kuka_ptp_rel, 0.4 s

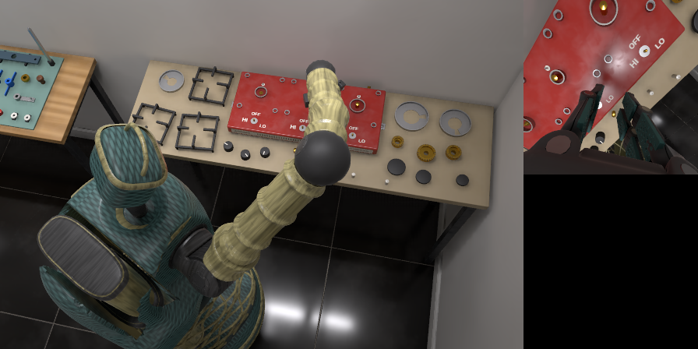R joints 150 18 25 113 -36 -52 79, 664 -136 965, 0 0 -100, -64 -77 0, 34. Torso joints 508. Base. Camera -60 -636 2482, 27 31 -91, 63 -77 -8

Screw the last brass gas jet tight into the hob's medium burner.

PTP_REL {A1 -2.68, A2 5.90, A3 7.43, A4 8.26, A5 -11.74, A6 -0.53, A7 -27.62}
GRIP(37.1)
